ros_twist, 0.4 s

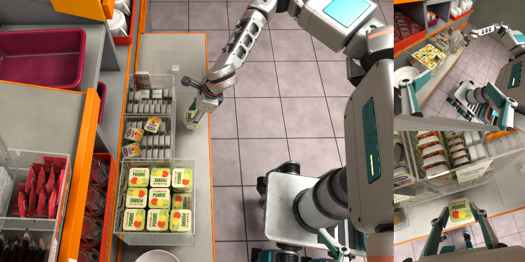R 592 -181 95, 34 3 -94, 8 -100 0, 60. L 340 297 491, 27 -69 -67, -85 -50 18, 144. Camera 489 395 1107, 7 -45 -89, -99 -16 1

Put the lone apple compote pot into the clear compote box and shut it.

right_twist: {linear: {x: -0.009, y: 0.115, z: 0.194}, angular: {x: 0.00, y: -0.01, z: 0.06}}
right_gripper: {position: 0.058}
left_twist: {linear: {x: 0.000, y: 0.000, z: 0.000}, angular: {x: 0.00, y: 0.00, z: 0.00}}
left_gripper: {position: 0.144}
